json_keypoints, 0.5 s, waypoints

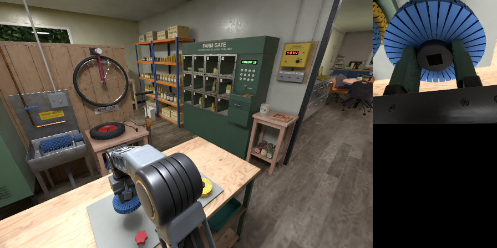R 516 12 177, -1 0 -100, -1 100 0, 41. Base. Camera 12 109 691, 71 -57 -40, -62 -78 0
{"arm": {"points": [516.6, 12.0, 297.4, 516.0, -19.0, 177.5, 515.5, 42.4, 177.3]}, "base": [0.0, 0.0, 0.000]}

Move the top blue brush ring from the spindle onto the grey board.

{"arm": {"points": [519.3, 32.3, 192.4, 519.0, 7.2, 72.4, 518.6, 57.4, 72.4]}, "base": [0.1, 0.0, 0.000]}
